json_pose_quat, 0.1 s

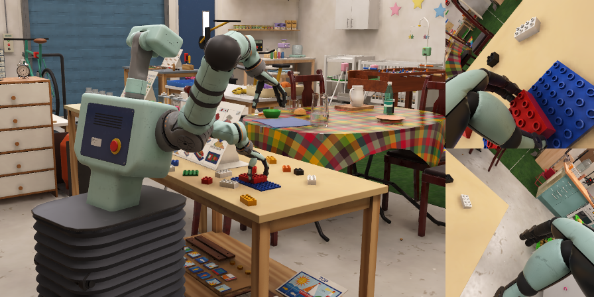R 372 -312 341, 0 0 -100, 91 -42 0, 81, tips 13 -10 103, 18 89 104, 3 90 105. L 567 -126 31, 1 0 -100, -97 25 -1, 58, tips 13 -6 105, 18 -76 105, 3 -77 106. Base. Camera -1006 -1324 563, 74 64 -21, 66 -75 0
{"right": {"position": [0.372, -0.312, 0.341], "rotation": [0.001, 0.843, 0.537, 0.000], "gripper": 0.081, "thumb": [0.013, -0.010, 0.103], "index": [0.018, 0.089, 0.104], "middle": [0.003, 0.090, 0.105]}, "left": {"position": [0.567, -0.126, 0.031], "rotation": [0.004, -0.613, 0.790, 0.000], "gripper": 0.058, "thumb": [0.013, -0.006, 0.105], "index": [0.018, -0.076, 0.105], "middle": [0.003, -0.077, 0.106]}, "base": [0.000, 0.000, 0.000]}

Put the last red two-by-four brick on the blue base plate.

{"right": {"rotation": [0.002, 0.843, 0.537, 0.000]}, "left": {"position": [0.567, -0.126, 0.029], "gripper": 0.044, "thumb": [0.014, -0.026, 0.103], "index": [0.017, -0.062, 0.106], "middle": [0.003, -0.069, 0.105]}}
